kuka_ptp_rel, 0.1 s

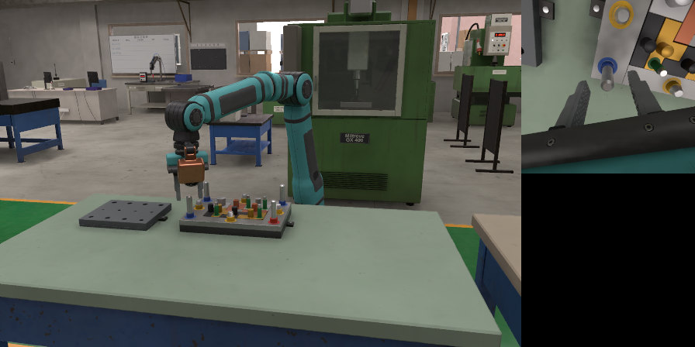R joints 15 10 89 0 81 -52, 733 -177 954, 0 0 -100, -61 80 0, 50. Camera 1772 459 1331, -90 -36 -26, -37 93 -1

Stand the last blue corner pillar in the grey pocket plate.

PTP_REL {A1 -0.22, A2 -0.26, A3 -1.67, A4 0.00, A5 1.93, A6 0.22}
